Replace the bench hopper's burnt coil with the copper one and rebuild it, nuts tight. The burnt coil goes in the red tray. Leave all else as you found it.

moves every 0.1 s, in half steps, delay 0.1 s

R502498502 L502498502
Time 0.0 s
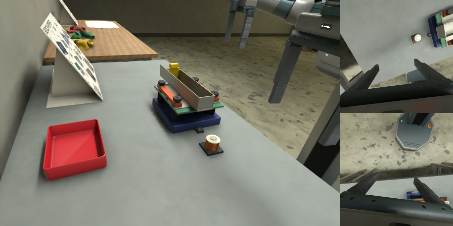C531 R569541471500600500517500401128e580487554 L562545328500600500483500599128e637490289

B503501500
B511504500
B523508500
B534511500
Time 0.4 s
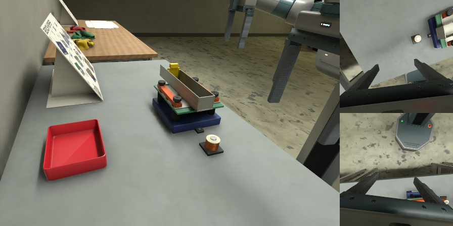C531 R566540469500600500517500401128e576487552 L558544326500600500483500599128e632490287

B543514500
B549517500
B552518500
B551517500
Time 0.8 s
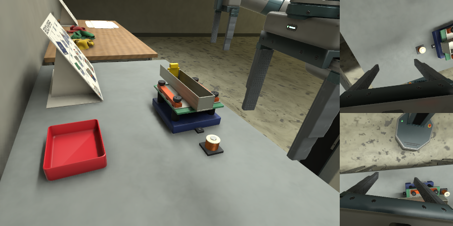C531 R547541459500600500517500401128e558487542 L539545316500600500483500599128e614490277

B548516501
B542514501
B534511500
B524508500
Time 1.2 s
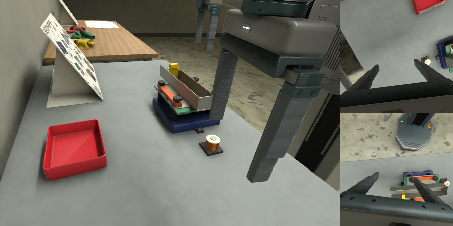C531 R530541450500600501517500401128e541487533 L522546307501600500483500599128e598490268

B512504500
hold
hold
hold
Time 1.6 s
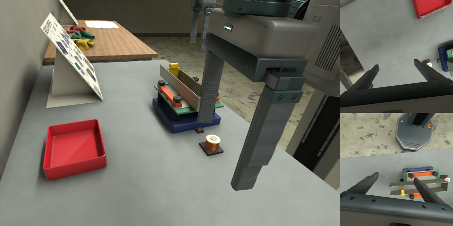C531 R528540449500600500517500401128e538487532 L521545306500600500483500599128e595490267

hold
hold
hold
hold
